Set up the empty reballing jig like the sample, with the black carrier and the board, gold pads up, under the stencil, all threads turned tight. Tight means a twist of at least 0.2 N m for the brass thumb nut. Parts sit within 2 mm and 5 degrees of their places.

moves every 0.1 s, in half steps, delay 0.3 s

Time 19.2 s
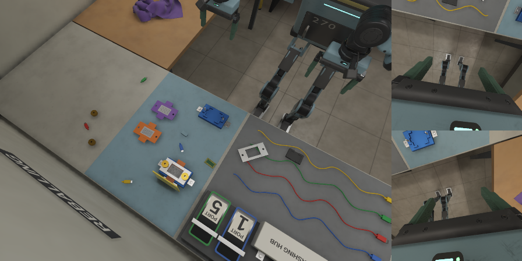C565 R520641415500600500418500557110e525581491 L606646359500600500418500557110e675601327

hold
B502498501
B508494503
B516488506
B524482509
B531477511
B537472513
B541469515
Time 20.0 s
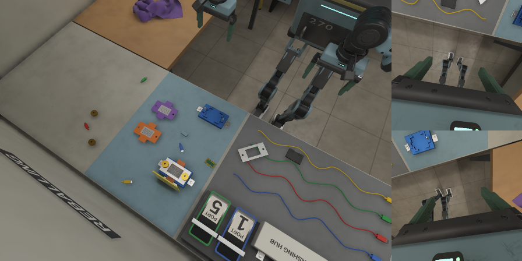C565 R513641410500600500417500555110e517581487 L600646356500600500417500555110e670601325

B544467516
B546466517
B546467517
B545468517
B542469515
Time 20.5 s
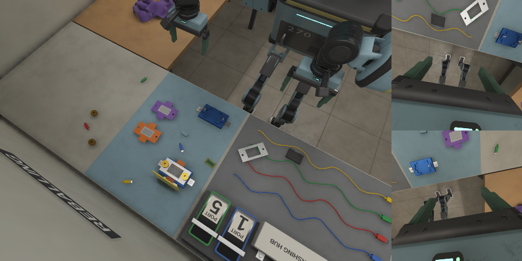C565 R489641392500600500414500550110e489581469 L579646343500600500414500550110e650601316

B537472514
B531476512
B525481509
B518487506
B511493504
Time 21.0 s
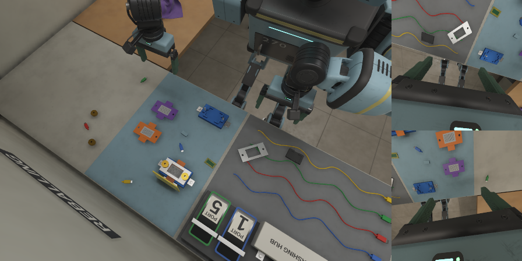C565 R466642373500600500411500545110e462581450 L559646329500600500411500545110e632601307

hold
hold
hold
hold
hold
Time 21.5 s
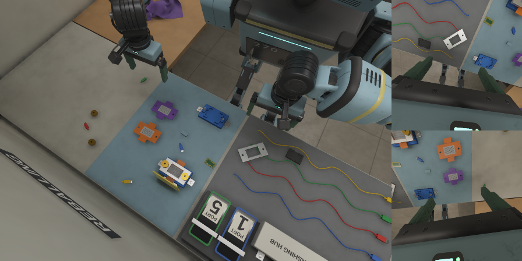C565 R462641369500600500410500544110e456581445 L555646326500600500410500544110e628601304

hold
hold
R491508501500496500500 L509508499500498500460
R481520504500492500500 L517518496500492500460
R466534504500484500500 L523526491500482500460
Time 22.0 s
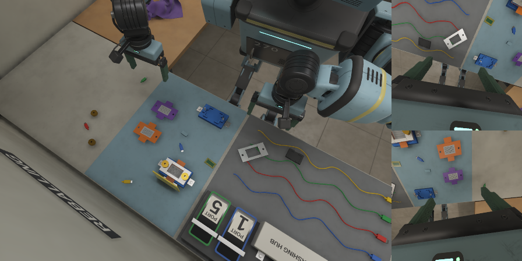C565 R462641369500600500410500544110e456581445 L555646326500600500410500544110e628601304

R455544505500474500500 L529530490500472500464
R447552507500468500500 L532532490500468500500
R444554507500466500500 L533534492500466500500
R444556507498466501500 L533534492500466500500
R447552507498468501500 L532532490500466500500
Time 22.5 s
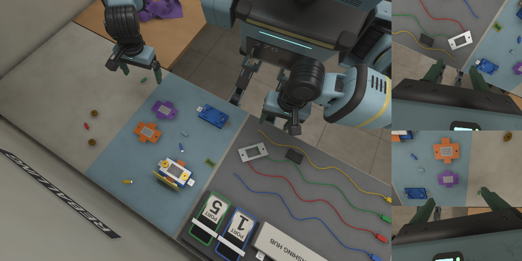C565 R452651370500600500404500526110e453588447 L562653324500600500403500526056e635605303

R454544507500472500500 L532532490500466500500
R463536503500478500500 L532532490500466500500e536508500
R472526502501488502500 L532534490500466500500
R484516501499494503500 L534532489500464500500
R493508500 L534534489502464499500
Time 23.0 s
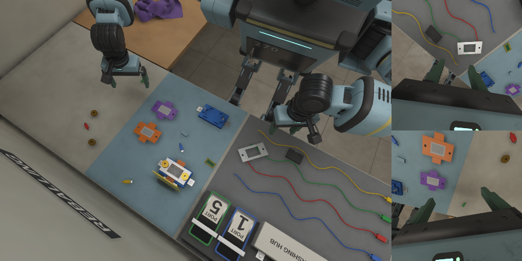C565 R438664372501600500400501498110e449596447 L571662322500600500400500493056e645608302

R498502501500500500500 L532532490500466500500
L532532490500466500500
L532534490500466500500
L532534490500466500500
L532532490500466500500e533508506
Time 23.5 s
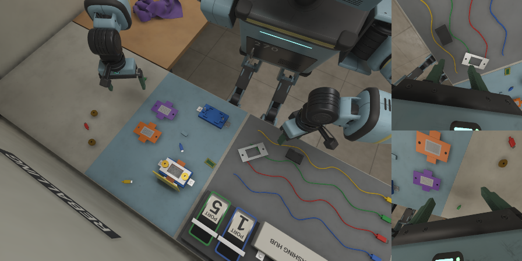C565 R436667372500600500400500496110e449597447 L580671319500600500408500461056e655613302

L530532491500466500500
L530534491500466500500
L530536491500466500500
L528538491500466500500
L524540493500470500500
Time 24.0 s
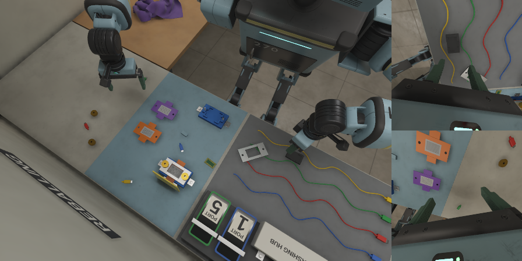C565 R436666372500600500400500496110e449597447 L589681316500600500426500433056e664617304

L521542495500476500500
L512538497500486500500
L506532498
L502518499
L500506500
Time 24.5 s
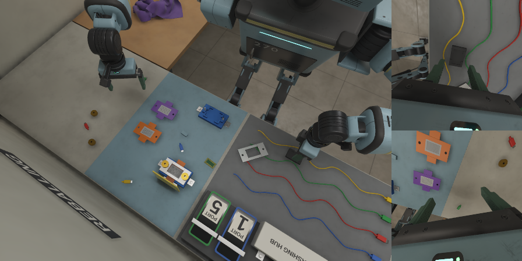C565 R436666372500600500400500496110e449597447 L595692315500600500445500417056e670623306

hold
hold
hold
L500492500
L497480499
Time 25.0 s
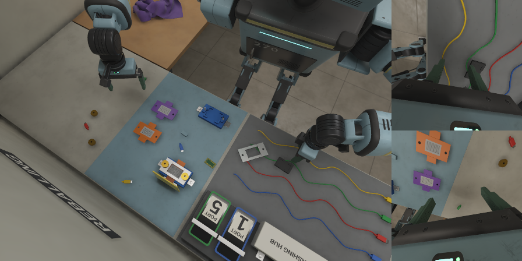C565 R436666372500600500400500496110e449597447 L595694315500600500445500417056e670625306

L487470492500502500500
L475466481500504500500
L461478468500506500500e463482489
L452496462500508500500
L459514468500508500500
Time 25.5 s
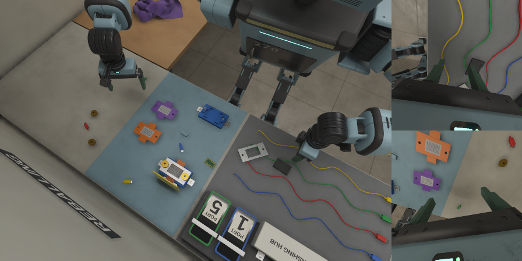C565 R436666372500600500400500496110e449597447 L592688313500600500443500418056e668622305

L471528479500506500500
L486530490498504501500
L495526496
L499516498
hold
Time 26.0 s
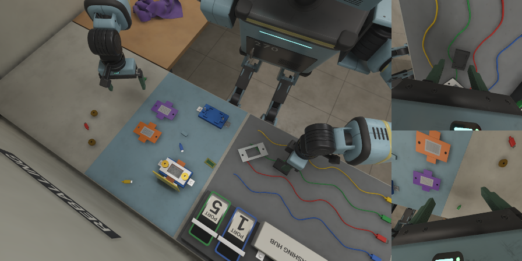C565 R436667372500600500400500496110e449596447 L583692306500600500439500421056e659623302

hold
hold
L502500499
hold
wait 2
L497506499
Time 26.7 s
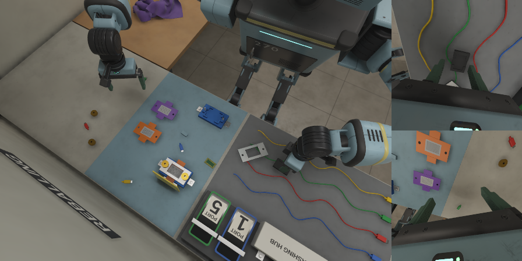C565 R436666372500600500400500496110e449596447 L583694305500600500438500421056e659624302

L496512498
L495518496
L494520495
L495520496
L496518498
L497512499
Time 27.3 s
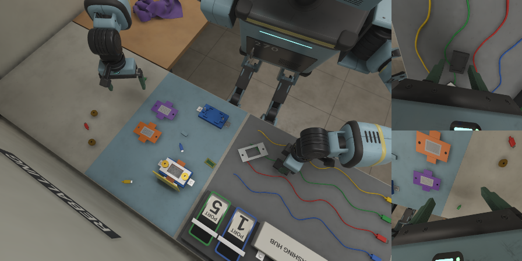C565 R436667372500600500400500496110e449596447 L582697305500600500438500421056e657626302

L499508498
hold
hold
L500500500500500500474
hold
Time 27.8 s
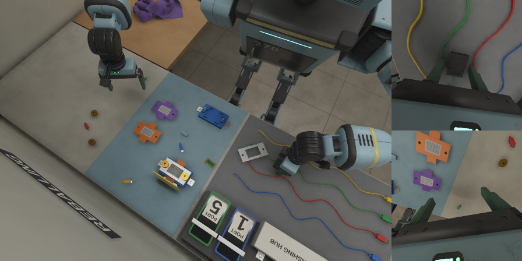C565 R436667372500600500400500496110e449596447 L582701304500600500438500421056e656628302

hold
hold
hold
hold
L500488500
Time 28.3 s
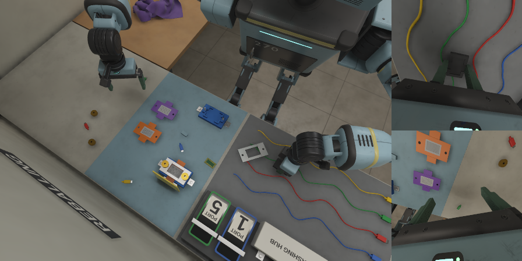C565 R436667372500600500400500496110e449596447 L582701304500600500438500421040e656628302

L498474501
L495454506e494472499
L486440515
L464444532502498499500
L442458550
L428476561500496500500
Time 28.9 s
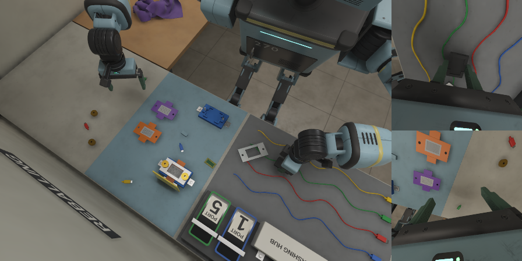C565 R436667372500600500400500496110e449597447 L581694305500600499438499421039e656623302

L424492566e413490497
L424500567500496500500
L424500567
L423500568501498502500
L423500568501496502500
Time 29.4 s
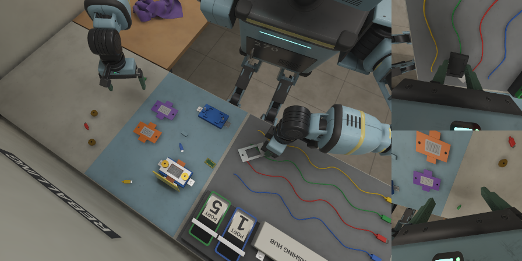C565 R436666372500600500400500496110e449597447 L563686320500600500441500420039e634620301

L424500566
L424500566500498500500e408498532
L424500566500496500500e410496538
L426500565
L429502563501498502500
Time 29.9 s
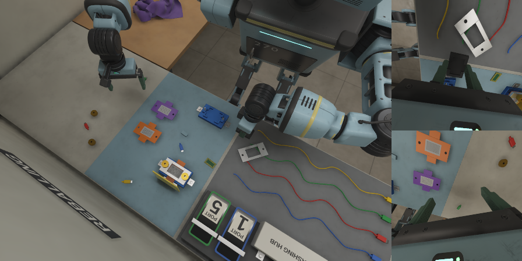C565 R436667372500600500400500496110e449597447 L542686338500600500443500418039e608621307

L433508558501496502500
L445516547
L459524536
L478528520
L493526507
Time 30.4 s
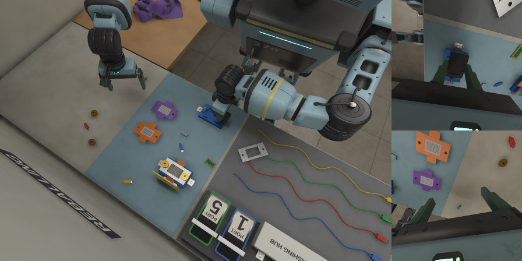C565 R436666372500600500400500496110e449597447 L523687355501600500446501416039e587623319

L497516499
L500508500
hold
hold
hold
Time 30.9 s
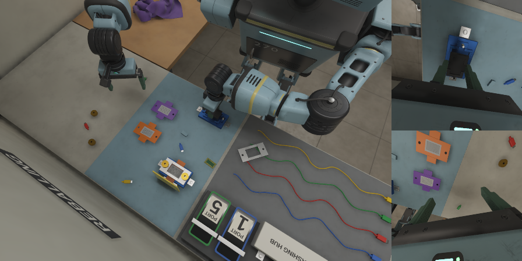C565 R436666372500600500400500496110e449597447 L518693359500600500446500416039e584626321

L501502497
L501504497
L502506496497500499500
L502508496
L501508497
L499510498
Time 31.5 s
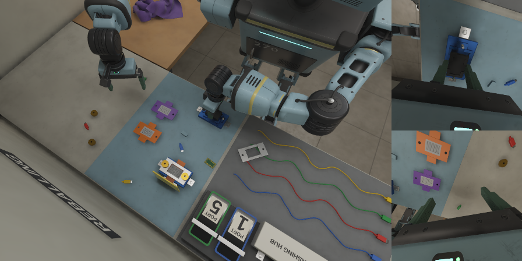C565 R436667372500600500400500496110e449597447 L518694358500600500446500416039e584626321

L500510500
L500508500
L500506500
L500506500
hold
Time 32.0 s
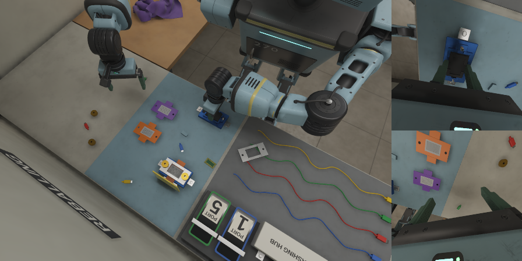C565 R436667372500600500400500496110e449597447 L519697358500600499446499416039e584628321

L500502500
hold
hold
L500500500500500500511
hold
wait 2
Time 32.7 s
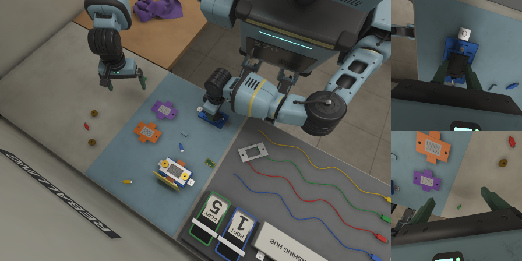C565 R436666372500600500400500496110e449597447 L519697358500600499446499416040e584628321

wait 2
L500488500
L500474500500500500490
L499454491499500498500
L497442475498502497500
L494448446497504495500
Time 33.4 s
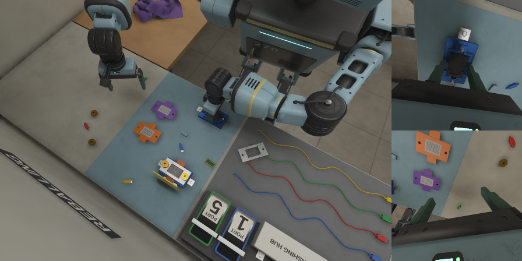C565 R436667372500600500400500496110e449597447 L519696358500600499446499416050e584627321

L491462419494504492500
L489480403493506490500
L489492399493506490500
L487500397493506490500
L489502399493506490500
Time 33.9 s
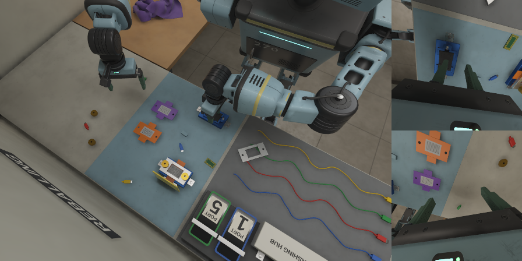C565 R436666372500600500400500496110e449597447 L517683344505600496444499417040e586620320

L489510403493506490500
L490518412493506493500
L493532437494504495500
L494542460495502496500
L495542482
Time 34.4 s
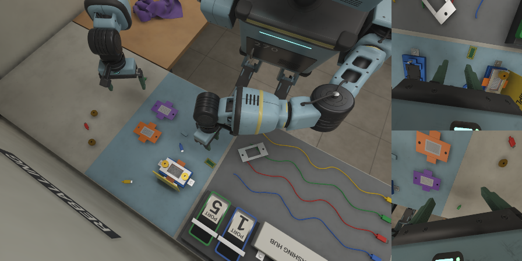C565 R436666372500600500400500496110e449597447 L514684317514598490439501421040e582622323

L498532494
L500518500
L500508500
hold
hold
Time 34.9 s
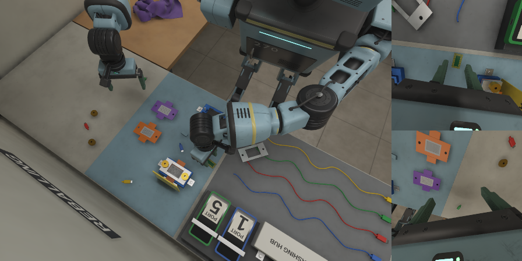C565 R436667372500600500400500496110e449597447 L513694309516598487438500422040e580628326

hold
L502504499
L504512495500502500500
L505518494
L505522494
L504522495
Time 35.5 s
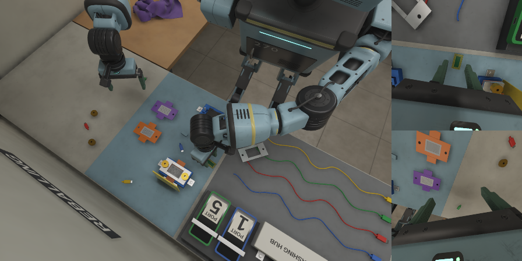C565 R436666372500600500400500496110e449597447 L513695309516598487438500422040e580629326

L504518495
L502512496
L502508499
L500504500
hold
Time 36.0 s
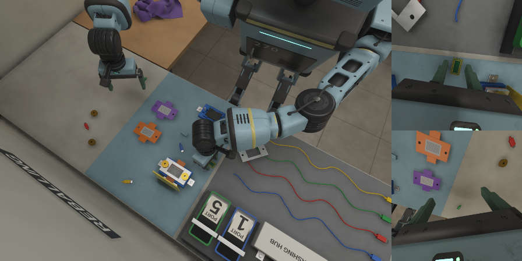C565 R436667372500600500400500496110e449597447 L515700307516598487437500422040e581631325

hold
L500502500500500500477
hold
hold
hold
hold
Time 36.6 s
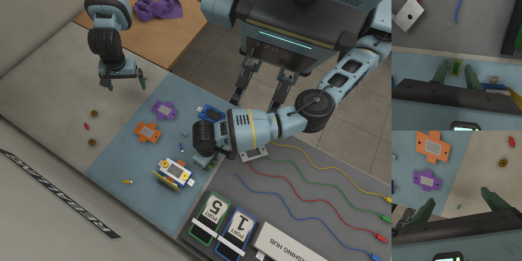C565 R436666372500600500400500496110e449597447 L515701307516598487437500422032e580632325

hold
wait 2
Le502514499
L500500500
L500490500e503506498
L500474500e504494495
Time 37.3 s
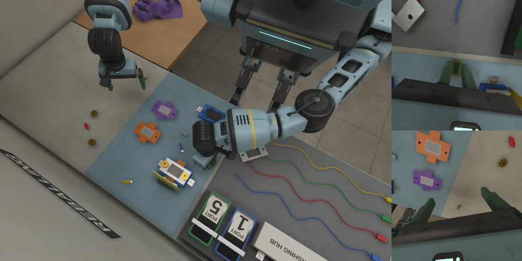C565 R436667372500600500400500496110e449597447 L515701307516598487437500422023e581633325

L502450506
L501432516500498500500
L503430544500496500500e508454490
L508446575502494499500e507460493
L511468594502494499500
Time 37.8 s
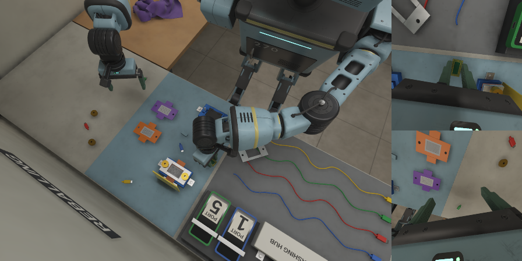C565 R436666372500600500400500496110e449597447 L515691309516598487437499422023e582629323

L511488604500494500500
L512498606500494500500
L511502604502494499500
L510506602502494499500
L510512595502494499500e482524520
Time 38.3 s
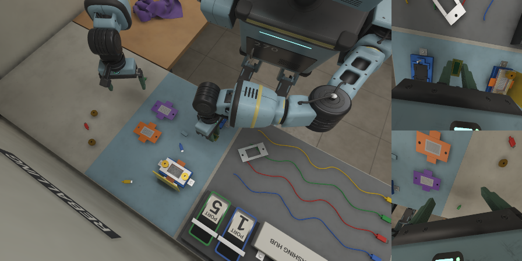C565 R436667372500600500400500496110e449597447 L517683334516598487442499419023e583623323

L508526575e484550519
L505538550500498500500e489560515
L503538525500498500500e495550511
L500530510
L498520501
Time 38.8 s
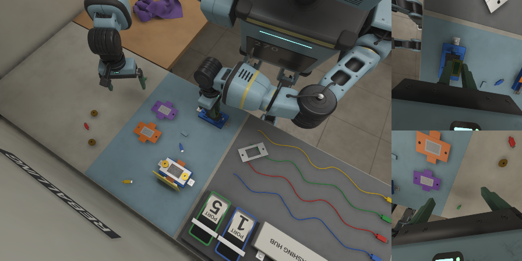C565 R436667372500600500400500496110e449597447 L520688356517598488445500416023e578632327

L500510500
hold
hold
hold
L502502499
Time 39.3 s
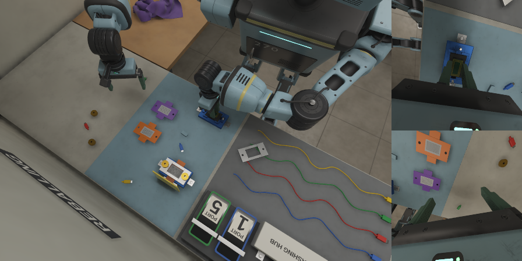C565 R436667372500600500400500496110e449597447 L520693357517598489446500416023e578636328

L502504499
L500508500
L499510498500498500500
L500510500
L500508500
L500508500
L500506500
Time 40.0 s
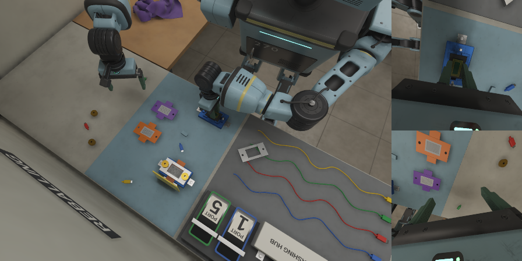C565 R436667372500600500400500496110e449597447 L520695357518598489446500416023e578637328

hold
L500502500
hold
hold
L500502500500500500511
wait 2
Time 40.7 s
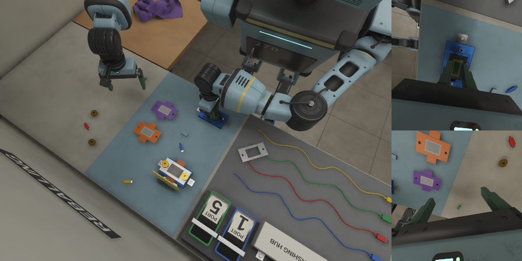C565 R436666372500600500400500496110e449597447 L520696357518598489446500416023e578637328

hold
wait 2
R503506491500496500492 L500488500
R510512479500490500500 L502472499
R516518470500478500500 L505450497
R518524466500468500500 L513432491501496502500e511444480
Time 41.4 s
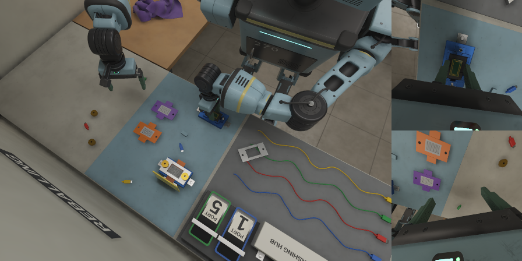C565 R436667372500600500400500496110e449596446 L520696357518598489446500416034e578637328

R518524463500464500500 L536430478501484504500e533424460
R519524460499462498500 L559438462502474506500e558434443
R521524459499462498500 L578458451502472506500e583458433
R519526460500464500500 L586476446502470506500
R519524460498464501500 L588484444502470506500
